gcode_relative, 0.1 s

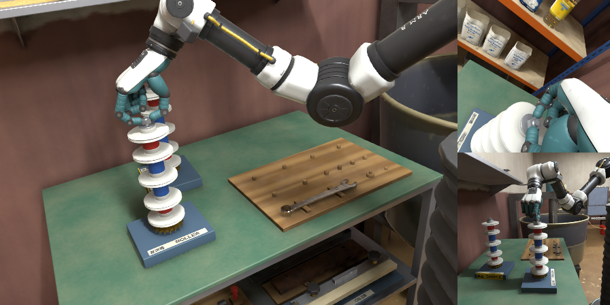R 582 -348 274, 0 0 -100, 93 36 -1, 4, tips 18 33 105, 18 62 107, 6 43 70, -10 40 62, -21 39 56. Base. Camera 394 327 544, 5 -89 -46, -99 0 -10

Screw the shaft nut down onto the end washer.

G91 G1 X0.0 Y0.7 Z-0.7 A-0.3 B-0.1 C-11.4 S0.0
M100 (index) 0.2 -1.0 0.5
M100 (middle) 0.0 0.0 -1.6
M100 (ring) 0.0 -0.1 -1.4
